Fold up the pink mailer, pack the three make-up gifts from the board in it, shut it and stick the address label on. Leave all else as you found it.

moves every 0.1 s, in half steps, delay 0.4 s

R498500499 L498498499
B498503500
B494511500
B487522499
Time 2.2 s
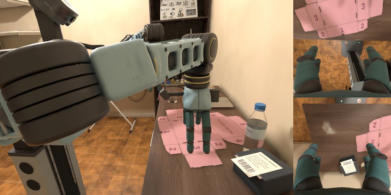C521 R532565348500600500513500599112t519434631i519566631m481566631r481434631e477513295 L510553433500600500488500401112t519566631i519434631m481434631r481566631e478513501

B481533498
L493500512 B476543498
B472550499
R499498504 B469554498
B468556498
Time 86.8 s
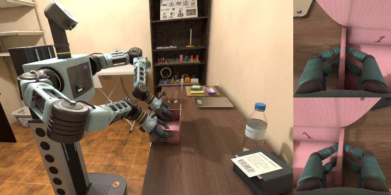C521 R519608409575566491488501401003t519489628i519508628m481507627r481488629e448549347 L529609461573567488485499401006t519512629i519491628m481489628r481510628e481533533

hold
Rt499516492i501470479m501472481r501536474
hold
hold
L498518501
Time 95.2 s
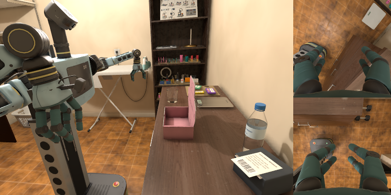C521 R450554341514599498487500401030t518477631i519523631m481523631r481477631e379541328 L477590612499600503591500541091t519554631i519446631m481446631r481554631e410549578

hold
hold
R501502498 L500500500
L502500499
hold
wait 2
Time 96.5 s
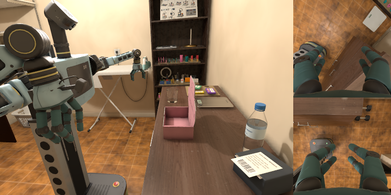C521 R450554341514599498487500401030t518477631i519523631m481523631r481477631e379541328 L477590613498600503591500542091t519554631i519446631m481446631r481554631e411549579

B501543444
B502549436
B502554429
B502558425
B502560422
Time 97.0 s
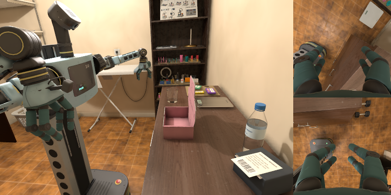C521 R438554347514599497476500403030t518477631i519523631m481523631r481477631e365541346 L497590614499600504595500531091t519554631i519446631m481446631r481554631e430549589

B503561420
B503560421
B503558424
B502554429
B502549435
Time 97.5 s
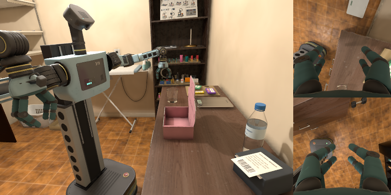C521 R415554367513599493451500413030t518477631i519523631m481523631r481477631e343541387 L543590609500600504600500505091t519554631i519446631m481446631r481554631e474549603

B501543444
B501535454
B500527464
B500518476
B500509488
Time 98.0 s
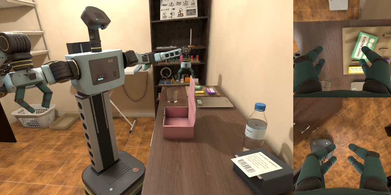C521 R399554392510599490430500429030t518477631i519523631m481523631r481477631e335541428 L586590591501600503598500478091t519554631i519446631m481446631r481554631e515549604

hold
hold
hold
hold
hold
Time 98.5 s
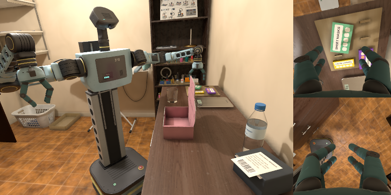C521 R395554402509599489423500436030t518477631i519523631m481523631r481477631e334541441 L600590582501600503595500469091t519554631i519446631m481446631r481554631e527549602

hold
hold
L490532501494514502500
L486566502490526503500
L487592504490526503500
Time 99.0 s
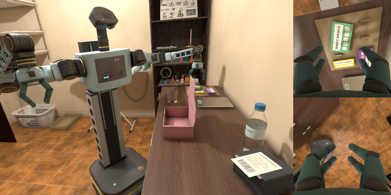C521 R394554401509599489423500436030t518477631i519523631m481523631r481477631e334541440 L600590582501600503595500469091t519554631i519446631m481446631r481554631e527549602

L490598503t500499500i500501500m500501500r500499500e485516507
L494586502t500496501i500507501m500507501r500493501e494514502
L496568501498502501500t500497500i500502500m500502500r500497500e498514499
L498542501t500496501i500506501m500506501r500494501
Lt500501500i500499500m500499500r500501500
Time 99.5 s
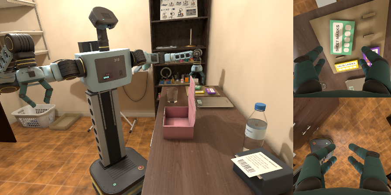C521 R394554401509599489423500436030t518477631i519523631m481523631r481477631e334541440 L598600582500600500591500459092t519554631i519446631m481446631r481554631e525550604

Lt500501500
Lt500497499i500503499m500503499r500497499
L498498501t500497499
Lt500496500
Lt500495500i500505500m500505500r500495500
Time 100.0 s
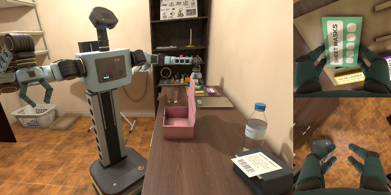C521 R394554401509599489423500436030t518477631i519523631m481523631r481477631e334541440 L598611582499600499590500457084t519551632i519451632m481451632r481550632e525552603

Lt500495500i500506500m500505500r500494500
Lt500495500m500506500
Lt500499500i500501500m500501500r500499500
Lt500496500i500507500m500507500r500493500
Lt500492500i500513500m500513500r500487500
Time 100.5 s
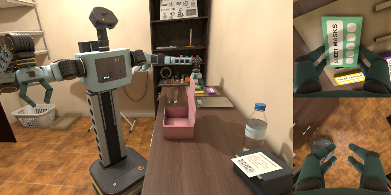C521 R394554401509599489423500436030t518477631i519523631m481523631r481477631e334541440 L598611582499600499590500457075t519546631i519455631m481455631r481545631e525552603

Lt500489499i500518499m500517499r500482499
Lt500490500
Li500516499
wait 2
L496474499
L491446492
L474412470499508498500
L457392446501518498500e486502508
L437396421501530498500e481490514
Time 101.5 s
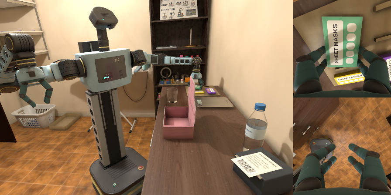C521 R394554401509599489423500436030t518477631i519523631m481523631r481477631e334541440 L598610582499600499590500457069t519542631i519457631m481458631r481542631e525552603

L420414401503540497500e482480516
L407448386502542499500e488470514
L398474376502538499500e492482509
L394488371500534500500e504488499
L394490371500530500500e516492491
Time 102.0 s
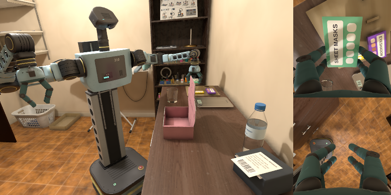C521 R394554401509599489423500436030t518477631i519523631m481523631r481477631e334541440 L589592571501600499584498445069t519542631i519457631m481458631r481542631e521550606

L398472374501528502500e531488484
L401454377501528502500e550482471
L401454377500528500500e559478461
L398470376500528500500
L395484373500530500500
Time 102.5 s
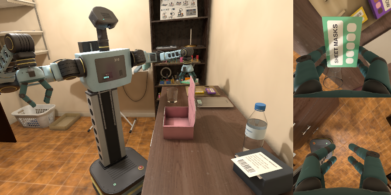C521 R394554401509599489423500436030t518477631i519523631m481523631r481477631e334541440 L569587546503600501568498427069t519542631i519457631m481458631r481542631e522547606

L395498373500530500500
L396516375498528501500
L399534378498528501500
L401542377500534500500e575452369
L403540377500542500500e567450348
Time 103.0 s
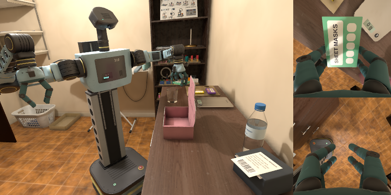C521 R394554401509599489423500436030t518477631i519523631m481523631r481477631e334541440 L549581521505600501553498415069t519542631i519457631m481458631r481542631e536541595

L413528371502556499500
L426516366501568498500
L444506356501562498500
L456502346499550498500
L464500339498534499500e483476332
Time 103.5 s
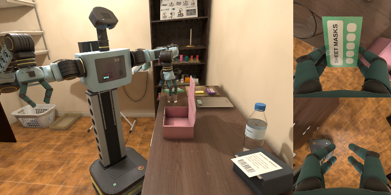C521 R394554401509599489423500436030t518477631i519523631m481523631r481477631e334541440 L530588496507600501529499404069t519542631i519457631m481458631r481542631e551531568

L468500336498526499500e468484336
L468500336498520499500
L470500344498516499500
L476498386496512499500
hold
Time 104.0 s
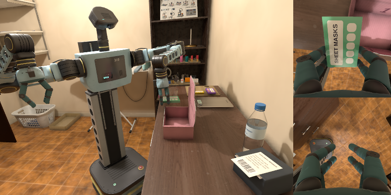C521 R394554401509599489423500436030t518477631i519523631m481523631r481477631e334541440 L521589466508600501496501400069t519542631i519457631m481458631r481542631e551525533

hold
hold
hold
L500500500
L500500500
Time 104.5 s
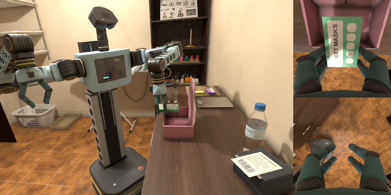C521 R394554401509599489423500436030t518477631i519523631m481523631r481477631e334541440 L517589445509600500489501401069t519542631i519457631m481458631r481542631e544526515

L518500499
L549500496500502500500
L571508493
L573520493
L557536495500502500500
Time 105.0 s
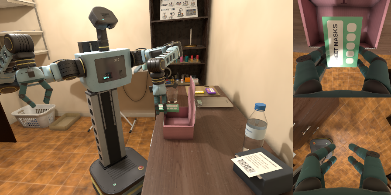C521 R394554401509599489423500436030t518477631i519523631m481523631r481477631e334541440 L517589444509600499488500401069t519542631i519457631m481458631r481542631e544526514

L535552498
L515576502
L505602503
L501604502
L501584502
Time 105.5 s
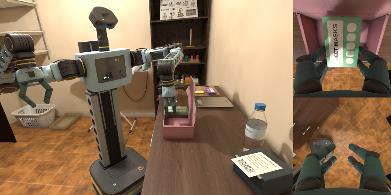C521 R394554401509599489423500436030t518477631i519523631m481523631r481477631e334541441 L529594442508600499487500401069t519542631i519457631m481458631r481542631e545529516

L499552502
hold
Lt500495500i500508500m500508500r500492500
Lt500501500i500501500m500501500r500501500
Lt500502500i500498500m500498500r500502500
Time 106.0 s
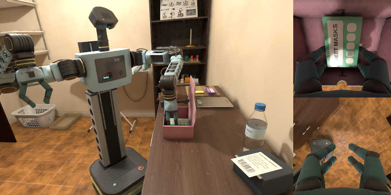C521 R394554401509599489423500436030t518477631i519523631m481523631r481477631e334541441 L530612442508600499487501401069t519542631i519457631m481458631r481542631e545537514

Lt500504500i500496500m500496500r500504500
Lt500504500i500495500m500495500r500504500
hold
Li500498500r500503500
hold
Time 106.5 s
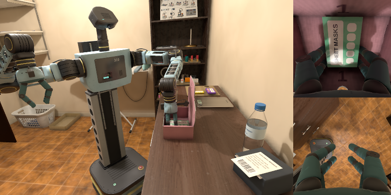C521 R394554401509599489423500436030t518477631i519523631m481523631r481477631e334541441 L530613442508600499487500401074t519545631i519455631m481456631r481545631e545537514

Lr500502500
hold
hold
L501448502r500501500
L498400507r500499500
